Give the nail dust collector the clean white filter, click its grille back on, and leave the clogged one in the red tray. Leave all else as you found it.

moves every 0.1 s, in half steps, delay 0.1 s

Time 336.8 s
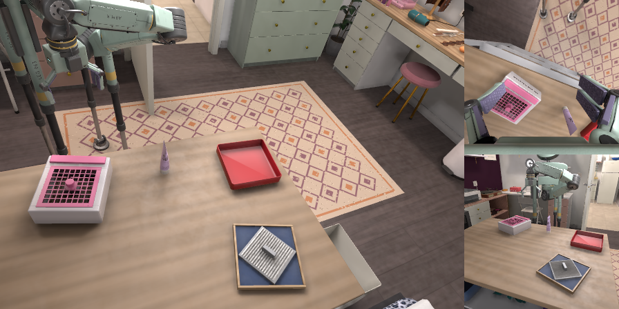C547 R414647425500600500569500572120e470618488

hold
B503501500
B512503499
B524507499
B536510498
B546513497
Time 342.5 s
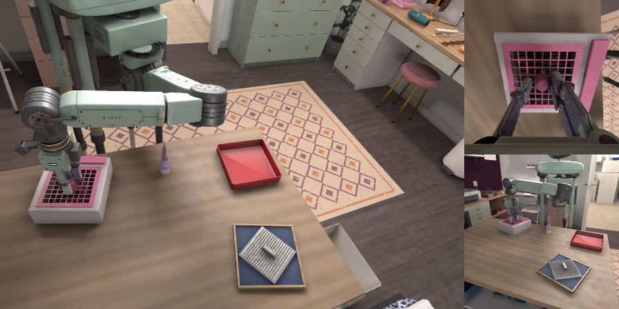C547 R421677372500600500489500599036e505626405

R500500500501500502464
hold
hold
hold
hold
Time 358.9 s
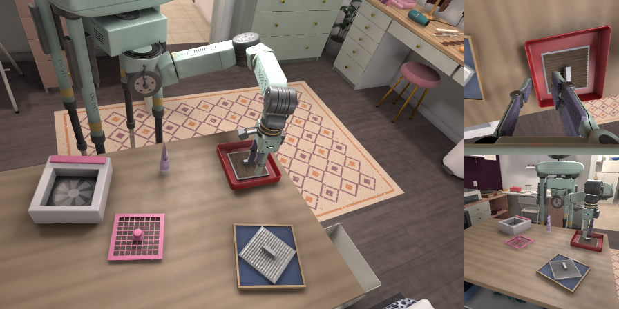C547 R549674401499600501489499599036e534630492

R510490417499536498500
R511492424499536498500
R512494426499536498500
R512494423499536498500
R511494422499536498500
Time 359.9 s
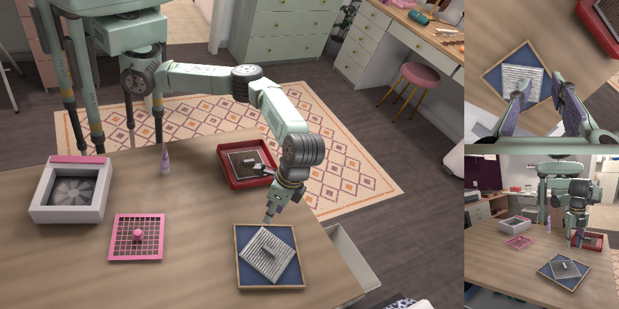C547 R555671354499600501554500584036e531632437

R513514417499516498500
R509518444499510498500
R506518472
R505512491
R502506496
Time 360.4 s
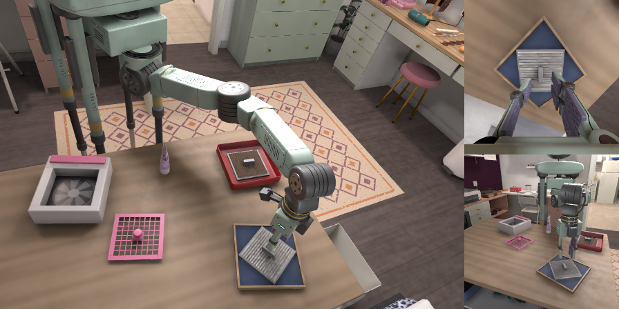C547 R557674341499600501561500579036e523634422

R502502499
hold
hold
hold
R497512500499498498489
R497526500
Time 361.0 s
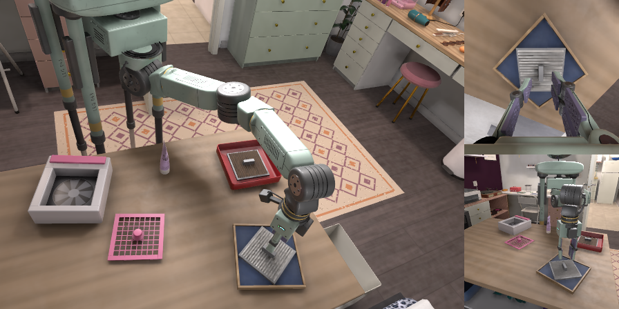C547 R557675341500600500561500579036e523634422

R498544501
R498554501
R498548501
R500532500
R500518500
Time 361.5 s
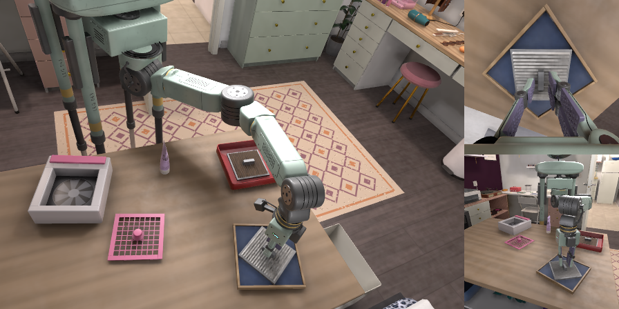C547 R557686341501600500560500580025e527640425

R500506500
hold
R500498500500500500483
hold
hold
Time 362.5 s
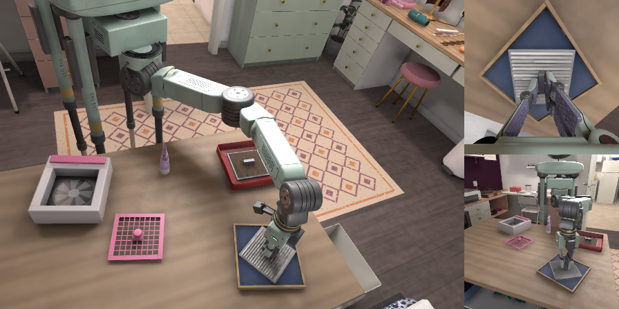C547 R557688341500600500560500580011e527640425

hold
hold
hold
R500488500
R500474500
R493456501
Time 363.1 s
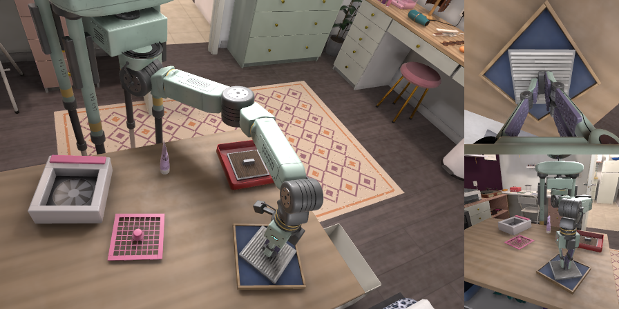C547 R557686341500600500560500580011e527640425

R480448504500498500500
R449450510500494500500
R423462519500490503500
R404472524500488503500
R399478525500486503500
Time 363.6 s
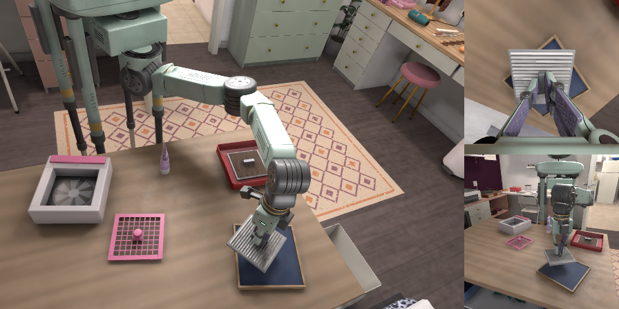C547 R545675344500600499556500583011e528634430

R391482524500486503500
R394486524501484504500
R391488524501482504500
R395488526500480503500
R394490524500478503500
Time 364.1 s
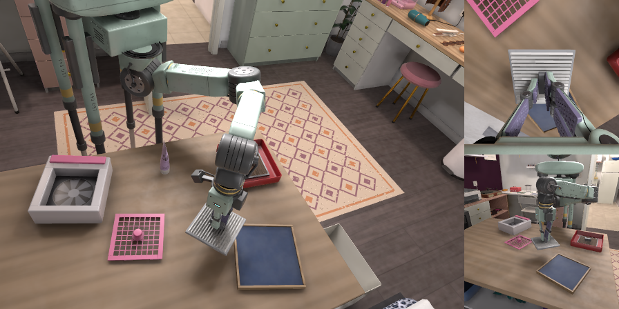C547 R517670350500600499544502590011e530630438

R394490524501478504500
R391492524501476504500
R391492524500476503500
R394492524500476503500
R391492524498476504500
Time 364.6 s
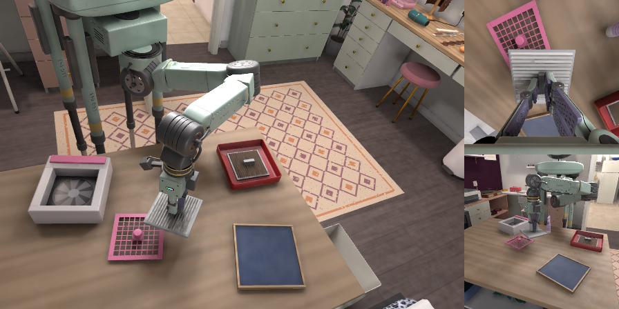C547 R488668357499600498524503597011e529625438

R391494524500476503500
R395494523500478503500e482496465
R394494524500480503500e482504458
R395498523500482503500e476496458
R391498524500484503500e470504447
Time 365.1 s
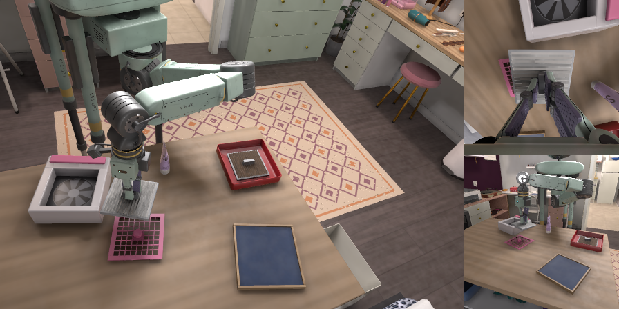C547 R460667363497600496503504600011e524621431

R394498524500486503500e466504445
R394500524500486503500e459496446
R397500522500488503500e455506438
R402506523500492503500e454510440
R417512518501494502500
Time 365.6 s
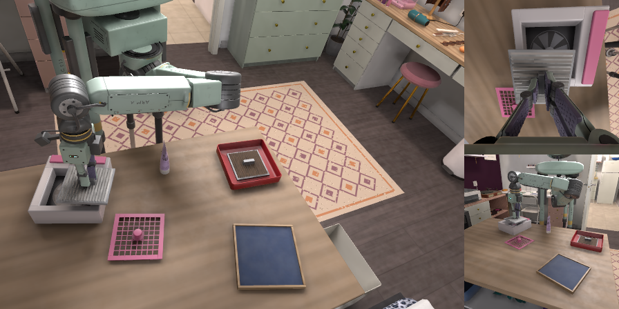C547 R432667369497600495491504599011e513621416

R444514514
R469514507
R488510502
R496506501
hold
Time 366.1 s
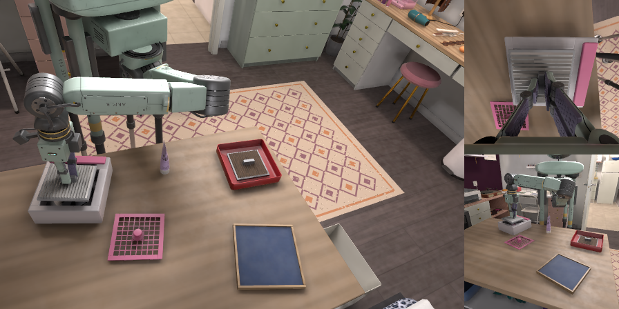C547 R421670372496600496489504599011e506620409

R500500500
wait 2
R500510500
R500520500
R500518500
R501512502
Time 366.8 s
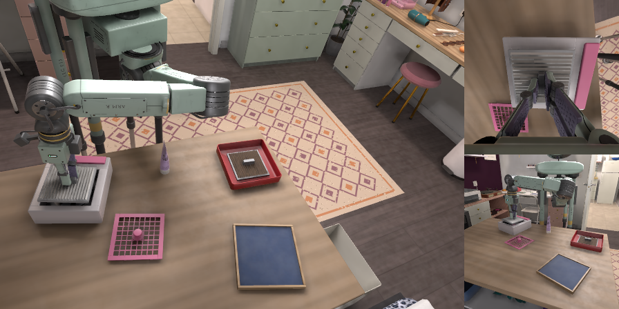C547 R421672372496600496489504599011e506621409

R504506505
R505502506502500499500
R503502503505500496500
R500506500509500492500
R499512498508500494500
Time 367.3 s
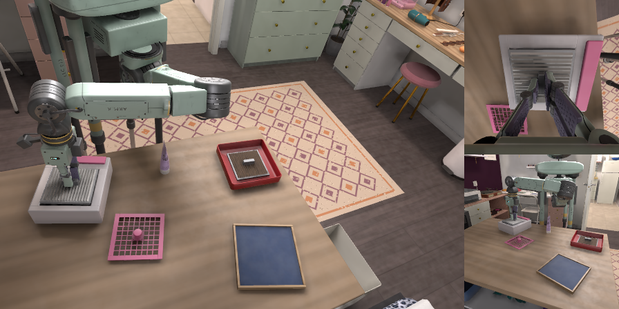C547 R421675372498600497489502599011e505622407

R499516498
R499526498
R500532500
R500528500
R500518500
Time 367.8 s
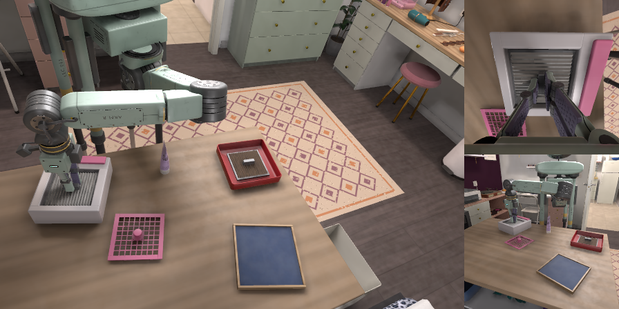C547 R421680372500600500489500599011e505624406

R498508501
R500502500
hold
hold
R500502500500500500512
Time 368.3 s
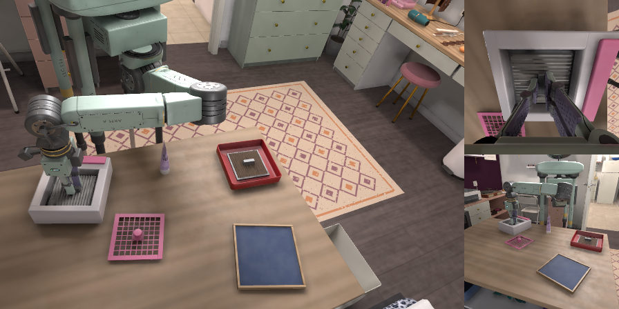C547 R421682372500600500489500599011e505624406

hold
hold
hold
hold
hold
R500488500
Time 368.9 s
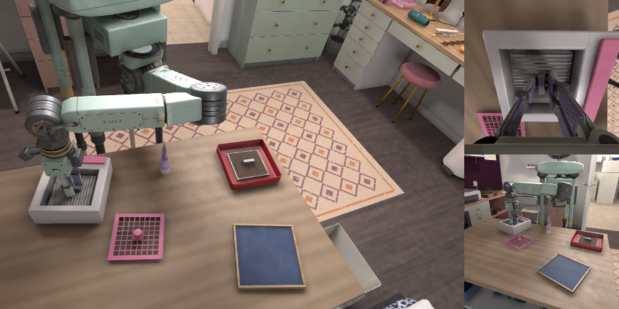C547 R421683372500600500489500599023e505625406

R502476499500500500523
R507462497
R517454492
R544462478
R568474463
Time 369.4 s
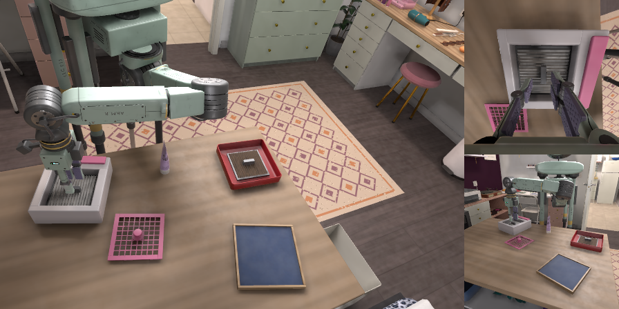C547 R424674371500600500489500599038e505622407

R584486455
R590492453
R592498451
R592504451
R593508450
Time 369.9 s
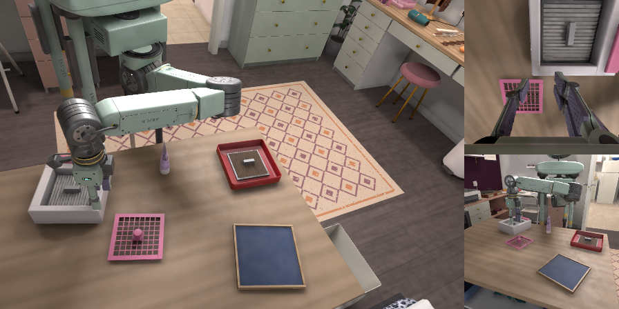C547 R446671359500600500489500599046e514625415

R590510453
R580516459
R566522467
R544524478
R520520489
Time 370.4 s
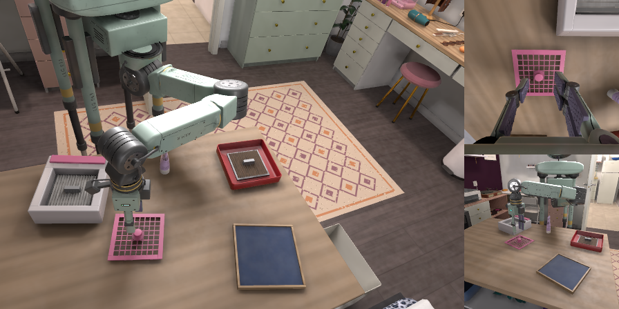C547 R468676348500600501489499599046e520630419

R505512496
R502506499
hold
hold
hold
R500512500500500500489
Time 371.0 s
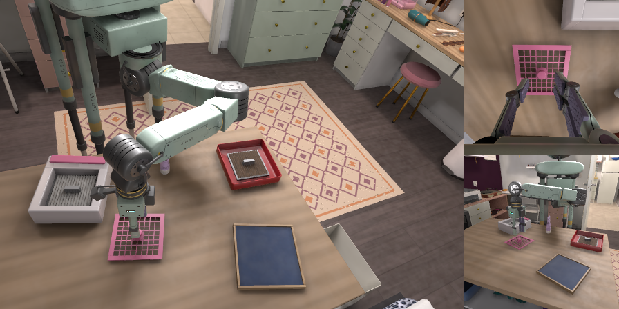C547 R469678347500600500489500599046e521632420

R500528500
R500546500
R500554500
R500548500
R500534500
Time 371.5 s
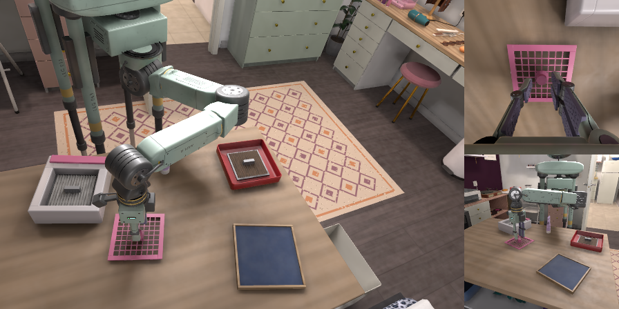C547 R469687347500600500489500599035e522636420

R500518500
hold
hold
R500498500500500500465
hold
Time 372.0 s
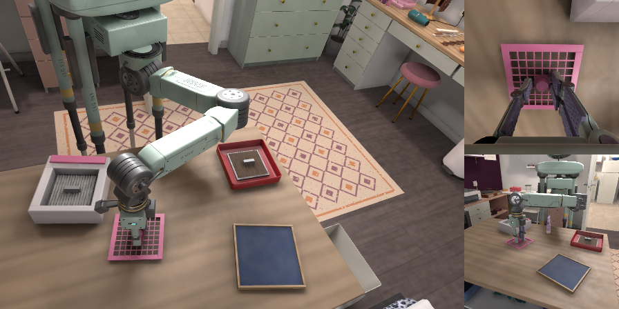C547 R469691347500600500489500599035e523638419

R500500500
hold
hold
hold
hold
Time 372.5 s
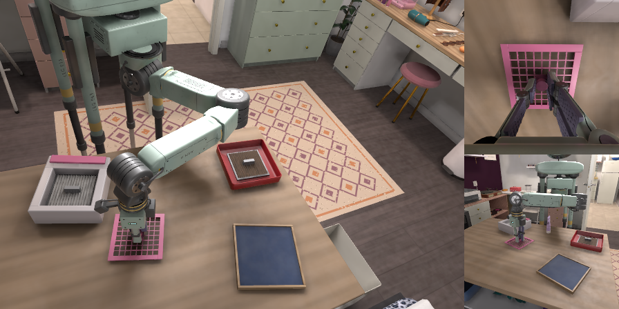C547 R469691347500600500489500599020e523638419

hold
hold
hold
R500488500
R498472501
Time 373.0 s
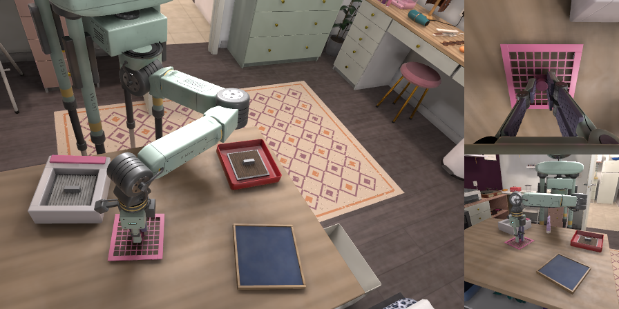C547 R469691347500600500489500599019e523638419

R494444502498500501500
R485422507
R467416519498500501500
R446418528498500501500
R427438536498500501500
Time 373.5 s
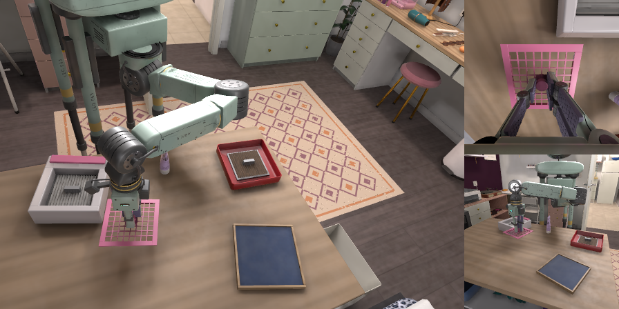C547 R464674350499600499489501599019e521630420

R412458543497500503500
R405476548
R405488551498500504500
R401498552
R405506548500500503500
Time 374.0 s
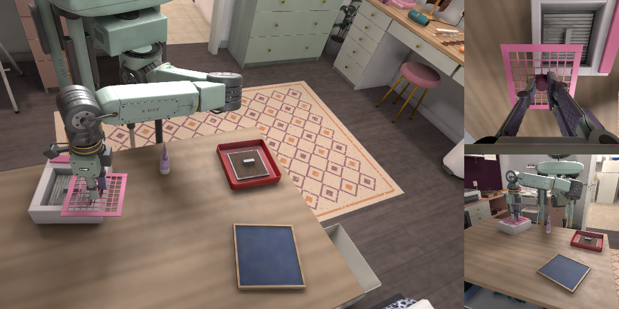C547 R438666363497600496489504599019e513621416

R411514546e466494468
R425522540498500501500e473514463
R453524525e484530467
R476522512e494532477
R493514503
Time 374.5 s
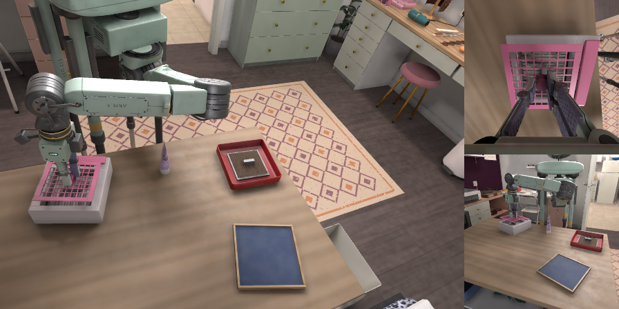C547 R422670372497600495489505599019e507622408

R497506500
hold
hold
hold
R500510500
R500520500
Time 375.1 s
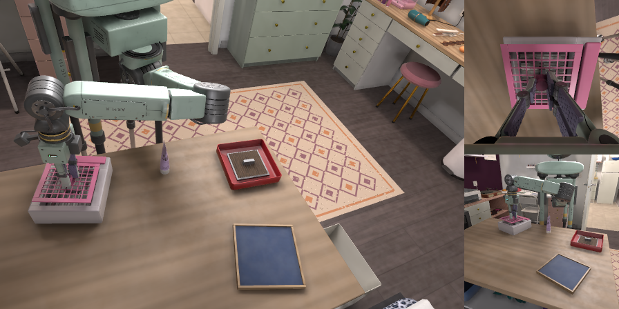C547 R421672372497600495489505599019e506625407

R500520500
R501512502
R504504505
R505502506503500500500
R503502503507500497500
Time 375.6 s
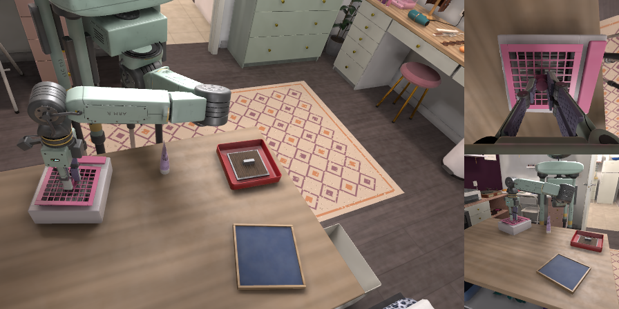C547 R421676372497600495489505599019e507626407

R501506502509500492500
R501510502
R498516501503500497500
R500526500
R500536503502500499500
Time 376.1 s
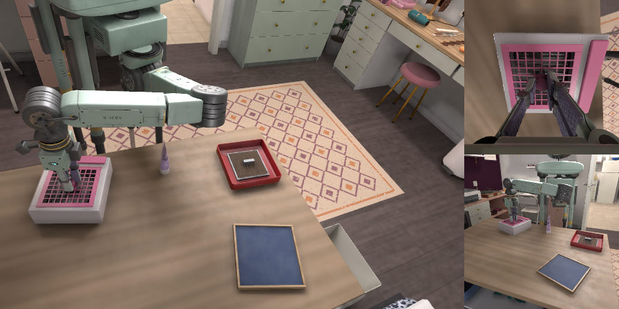C547 R421677372500600499489501599019e505626405

R501546502
R501554502
hold
hold
R501544502
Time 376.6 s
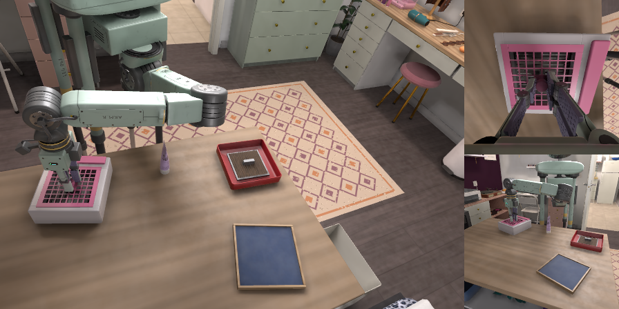C547 R421677372500600499489501599019e505627405

R501534502
R501522502
R501508502
R501502502
R500496503
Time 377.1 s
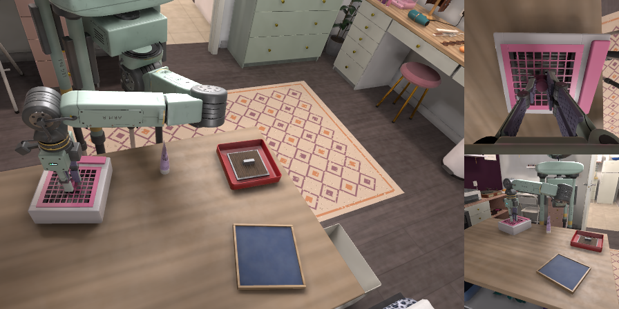C547 R421677372500600499489501599019e505626405

hold
hold
R501496502503502500512
hold
hold
R500500500500500500500
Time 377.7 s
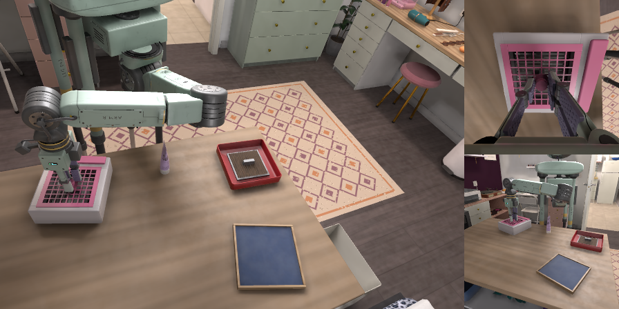C547 R421677372500600500489500599027e505626405

hold
R498490501
R498476501500500500539
R501450504
R505430509
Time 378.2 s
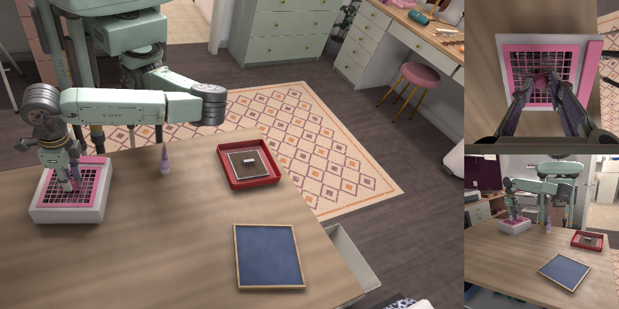C547 R421674372500600500489500599031e505625405

R510420528
R513424548
R518434563
R519450565
R515472547
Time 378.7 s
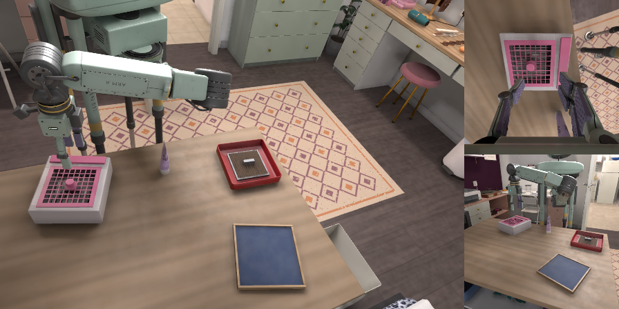C547 R424654383500600499489501599070e508615414

R510486531
R504494515
hold
hold
R500502500
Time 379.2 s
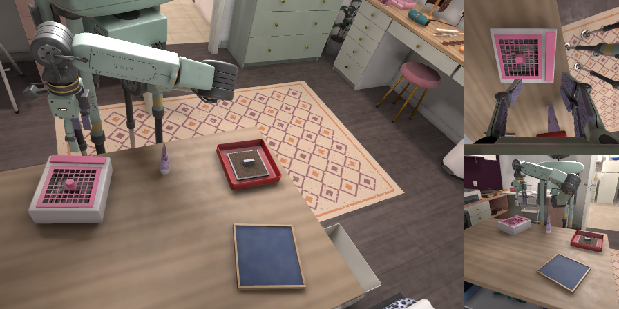C547 R426650389500600499489501599070e509614416

hold
hold
hold
hold
hold
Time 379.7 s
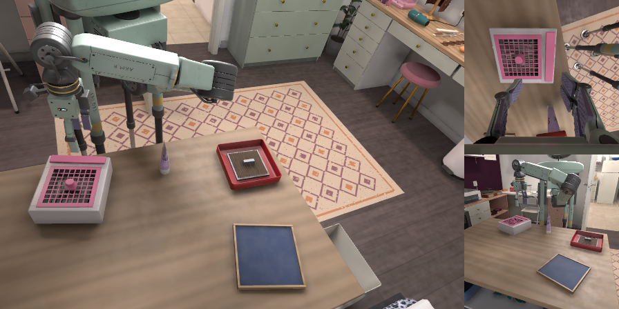C547 R426651389500600500489500599070e509614416

hold
hold
hold
hold
hold
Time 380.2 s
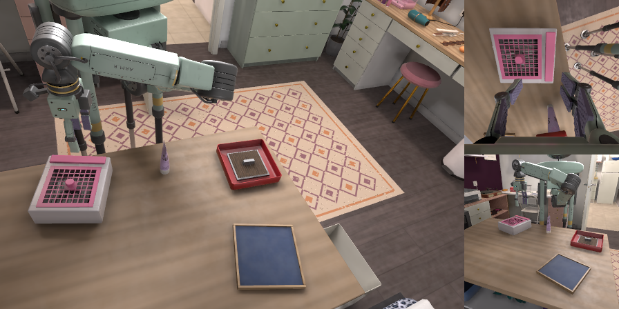C547 R426651389500600500489500599070e509614416

done
